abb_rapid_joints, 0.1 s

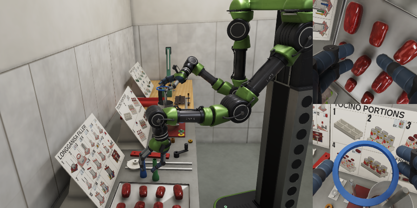R joints 35 -9 135 64 -96 51, 506 -313 1113, 89 -1 -46, 4 -99 10, 82, tips 0 -50 145, 12 48 147, -12 50 146. L joints 0 37 62 0 -110 0, 726 221 937, 48 0 -88, -88 0 -48, 29, tips 0 24 146, 12 -22 147, -12 -22 147. Torso joints 687. Base. Camera 871 1117 1567, -20 -91 -36, -97 23 -5
T_ROB_R: MoveAbsJ [35.0,-9.0,135.1,63.6,-95.8,50.8], vmax, fine, tool0;
T_ROB_R: g_MoveTo 81.9;
T_ROB_R: Set_thumb [0.0,-49.9,145.5];
T_ROB_R: Set_index [11.5,48.3,146.9];
T_ROB_R: Set_middle [-11.5,50.1,146.3];
T_ROB_L: MoveAbsJ [0.1,36.8,62.3,0.0,-110.5,-0.1], vmax, fine, tool0;
T_ROB_L: g_MoveTo 29.2;
T_ROB_L: Set_thumb [0.0,24.0,145.5];
T_ROB_L: Set_index [11.5,-22.4,146.6];
T_ROB_L: Set_middle [-11.5,-22.4,146.6];
Set_torso [687.1];
Set_base [0.0,0.0,0.0];

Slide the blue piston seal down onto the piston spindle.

T_ROB_R: MoveAbsJ [44.6,-6.4,134.2,68.2,-101.8,49.5], vmax, fine, tool0;
T_ROB_R: g_MoveTo 80.7;
T_ROB_R: Set_thumb [0.0,-49.2,145.5];
T_ROB_R: Set_index [11.5,48.1,147.0];
T_ROB_R: Set_middle [-11.5,49.0,146.4];
T_ROB_L: Set_thumb [0.0,23.7,145.7];
T_ROB_L: Set_index [11.5,-22.7,146.7];
T_ROB_L: Set_middle [-11.5,-22.7,146.7];
